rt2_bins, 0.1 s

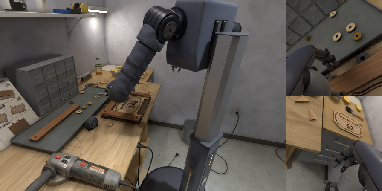R 452 -431 162, 0 0 -100, 98 20 0, 18, tips 15 24 125, 15 69 126, 6 44 74, -9 40 66, -21 39 60. L 495 184 82, 1 -1 -100, -81 -58 0, 55, tips 15 -12 125, 24 -82 126, 6 -82 126, -10 -41 65, -21 -39 59. Base. Camera -380 701 586, 66 -60 -45, -66 -75 4

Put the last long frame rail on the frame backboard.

0 128 128 128 128 128 128 208 128 128 128 128 128 128 128 128 128 128 128 128 128 128 128 130 143 132 128 129 128 108 128 128 128 128 128 128 128 128 128 128 129 129 128 128 128 128 128 128
